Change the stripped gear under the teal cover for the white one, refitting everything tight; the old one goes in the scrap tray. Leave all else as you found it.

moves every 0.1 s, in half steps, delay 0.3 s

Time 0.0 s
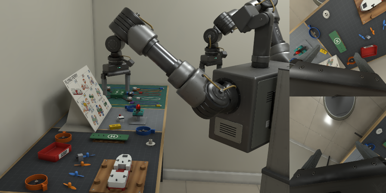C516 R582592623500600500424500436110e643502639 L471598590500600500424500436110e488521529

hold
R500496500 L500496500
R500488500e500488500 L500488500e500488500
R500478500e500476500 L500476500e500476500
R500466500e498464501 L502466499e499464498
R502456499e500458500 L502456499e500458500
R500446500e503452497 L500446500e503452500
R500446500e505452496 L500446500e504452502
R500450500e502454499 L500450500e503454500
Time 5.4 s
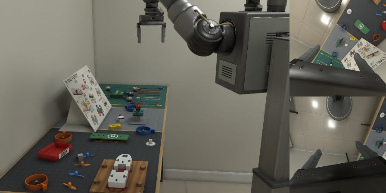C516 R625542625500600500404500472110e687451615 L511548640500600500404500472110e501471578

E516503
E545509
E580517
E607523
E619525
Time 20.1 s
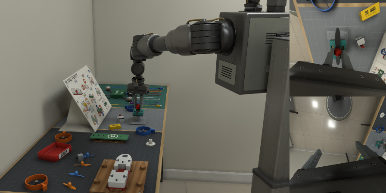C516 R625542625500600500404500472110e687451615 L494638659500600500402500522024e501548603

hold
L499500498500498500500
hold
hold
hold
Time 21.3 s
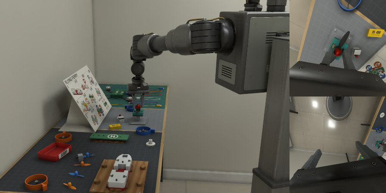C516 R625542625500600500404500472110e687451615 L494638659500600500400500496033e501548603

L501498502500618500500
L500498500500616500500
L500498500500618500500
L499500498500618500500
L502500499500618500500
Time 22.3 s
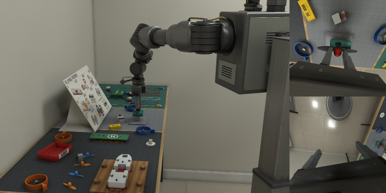C516 R625542625500600500404500472110e687451615 L494638659500600500541500591033e502538605

L500500500500616500500e499500498
L500498500502618499500e494502496
L500500500500618500500
L500498500500618500500e501498502
L502502499500618500500e499502498
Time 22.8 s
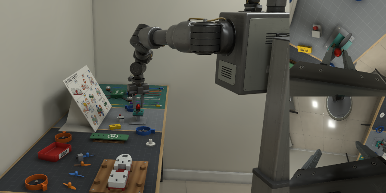C516 R625543625500600500404500473110e687452615 L494638659500600500598500521033e502539605

L500500500500620500500e498500496
L499500498500612500479e498502501
L500498500500576500500
L500500500500534500500
L500500500500482500500
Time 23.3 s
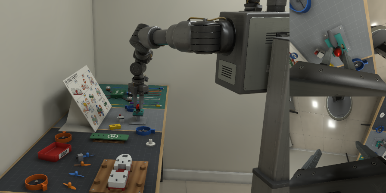C516 R625542625500600500404500472110e687451615 L494638659500600500560500420033e501539604

L500500500500442500500
L500500500500410500500
L500498500500392500500
L500498500500382500500
L500498500500382500500
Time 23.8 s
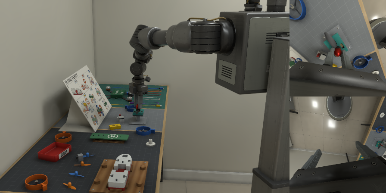C516 R625542625500600500404500472110e687451615 L494638659500600500575500434022e501541604

L500498500500382500500
L500498500500380500500
L500498500500382500500
L500498500500382500500
L500498500500382500500e501506497
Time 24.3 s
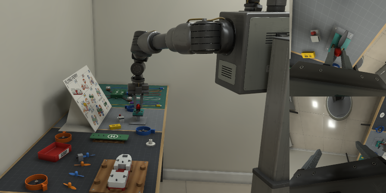C516 R625542625500600500404500472110e687451615 L494638659500600500598500521022e501545603

L500498500500382500500e499498498
L500498500500382500500e498496496
L500498500500380500500e499498503
L500498500500382500500
L500498500500382500500e500500500
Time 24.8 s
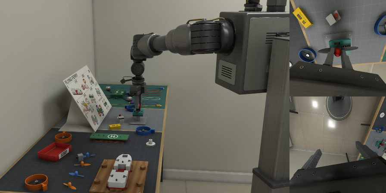C516 R625542625500600500404500472110e687451615 L494638659500600500521500598022e501548603

L500498500500382500500e500496500
L500498500500382500500e497494499
L500498500500380500500
L500500500500380500500e500500504
L500498500500382500500
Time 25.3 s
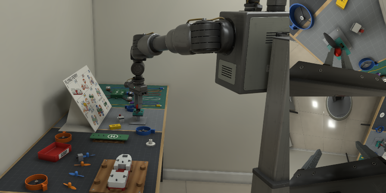C516 R625542625500600500404500472110e687451615 L494638659500600500427500568022e501548603

L500498500500390500510e499496503
L500498500500420500500
L500500500500460500500
hold
hold
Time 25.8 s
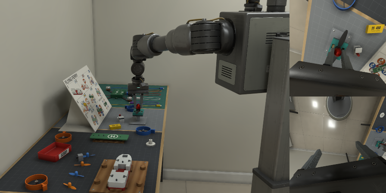C516 R625542625500600500404500472110e687451615 L494638659500600500402500480025e501548603

hold
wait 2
L500498500500530500500
L500498500500564500500
L500498500500594500500
L500500500500608500500
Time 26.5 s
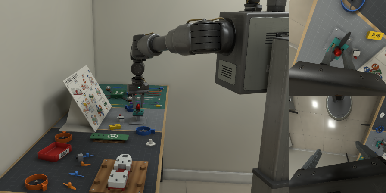C516 R625542625500600500404500472110e687451615 L494638659500600500403500476032e501548603

L500500500501616502500
L500500500501618502500e496474506
L500500500500618500500
L502498499500618500500
L502498499500618500500
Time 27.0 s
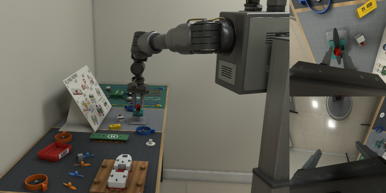C516 R625542625500600500404500472110e687451615 L494638659500600500420500560032e501544603

L499500498500618500500
L498500501500618500500e503492501
L500500500500616500500e501500502
L500498500500618500500e500500500
L500500500500618500500e500500500
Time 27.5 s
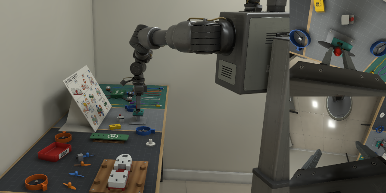C516 R625542625500600500404500472110e687451615 L494638659500600500512500599032e501539604

L500500500500620500500e501500502
L500500500500618500500e502496499
L500498500500618500500e501496497
L500500500500618500500e500504500
L500500500500618500500e499502498
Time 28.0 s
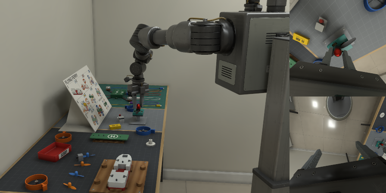C516 R625542625500600500404500472110e687452615 L494638659500600500587500550032e501539604

L500500500500618500500e499502498
L500500500500618500500
L500500500500612500479e500498500
L502498499500576500500
L502500499500532500500
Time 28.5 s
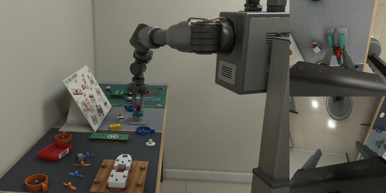C516 R625542625500600500404500472110e687452615 L494638659500600500587500450032e501539604

L500498500500482500500
L500500500500442500500
L500500500500410500500
L500500500500392500500
L500500500500382500500
